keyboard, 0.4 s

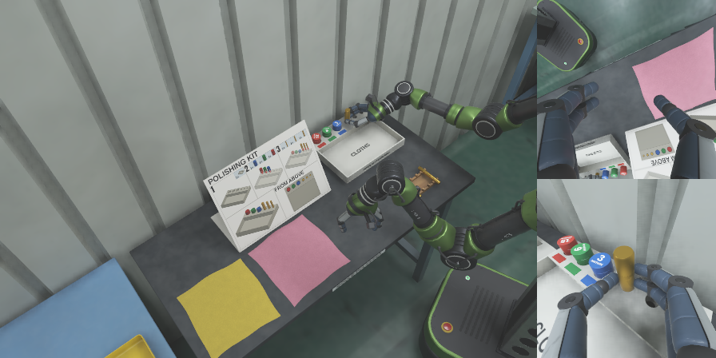R 215 1396 1394, -87 43 23, 25 -2 97, 19, tips 0 -19 145, 12 17 147, -12 17 146. L 177 1260 790, 0 100 0, -99 0 -13, 76, tips 0 47 146, 12 -46 147, -12 -46 147. Base. Camera 2321, -6 78 62, 100 8 0

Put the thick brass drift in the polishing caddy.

R> a1 z11 thumb 0 -6 0 index 0 5 0 middle 0 5 0
